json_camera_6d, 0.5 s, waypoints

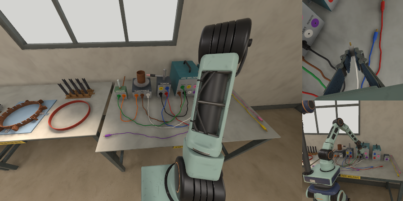R 415 22 790, 28 41 87, 76 46 -46, 14. Base. Head -4 46. Camera 1482, 0 -70 -72
{"arm": {"position": [0.415, 0.022, 0.790], "rotation": [0.585, -0.790, 0.184, 0.762, 0.458, -0.457], "gripper": 0.014}, "base": [0.000, 0.000, 0.000], "head": [-0.071, 0.802]}

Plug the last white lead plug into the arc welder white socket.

{"arm": {"position": [0.384, -0.078, 0.841], "rotation": [0.076, -0.942, 0.328, 0.997, 0.062, -0.052], "gripper": 0.000}, "base": [0.000, 0.000, 0.000], "head": [-0.068, 0.801]}
